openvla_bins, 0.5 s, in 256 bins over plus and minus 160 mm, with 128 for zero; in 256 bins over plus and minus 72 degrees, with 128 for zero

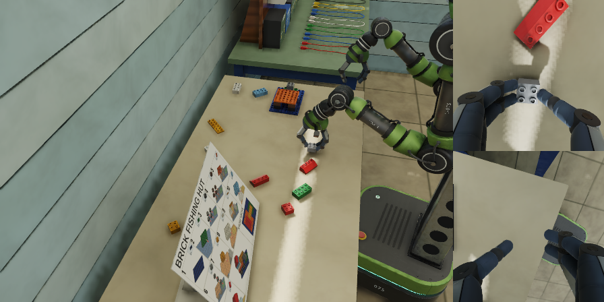R 536 -306 1580, 4 74 67, 100 -7 2, 45, tips 0 -31 145, 12 31 146, -12 31 146. L 326 -24 1415, 4 74 67, -97 -12 19, 26, tips 0 21 144, 12 -22 146, -12 -22 146. Base. Camera 1724, -4 -74 -67

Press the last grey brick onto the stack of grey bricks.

128 128 128 128 128 128 91 128 128 128 128 128 128 128 128 128 120 50 165 128 131 128 22 128 128 128 128 128 128 128 128 128 128 128 128
